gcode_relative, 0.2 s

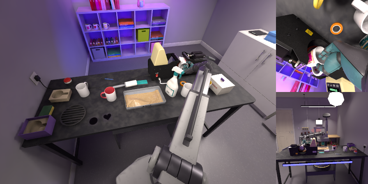R 690 -511 178, 99 -11 0, 1 9 -100, 21, tips 15 29 122, 23 65 123, 6 65 123, -9 31 78, -19 32 70. Base. Camera 28 144 757, 63 -21 -75, -32 -95 0

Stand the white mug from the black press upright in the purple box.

G91 G1 X15.8 Y-1.2 Z0.1 A0.0 B0.0 C0.0 S20.9
